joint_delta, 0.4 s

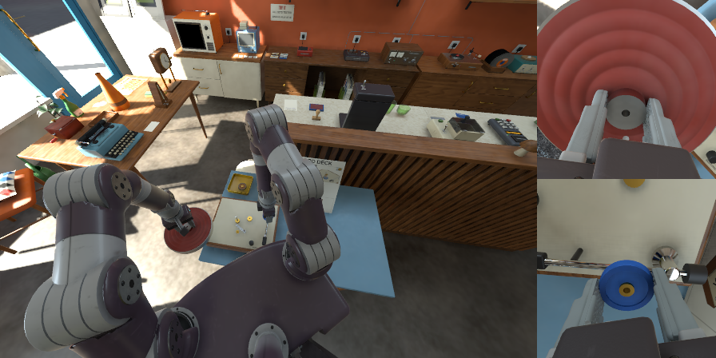R joints 4 41 21 126 5 -8 -77, 314 -212 148, -1 -1 -100, 92 -38 -1, 50. L joints -10 30 33 97 -1 19 11, 419 124 192, 0 0 -100, 0 -100 0, 38. Torso joints 858. Base. Camera 7 -37 924, 51 -29 -81, -49 -87 0

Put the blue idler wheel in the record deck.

R287528504444440522687490 L500497499502501501499490 B500500500
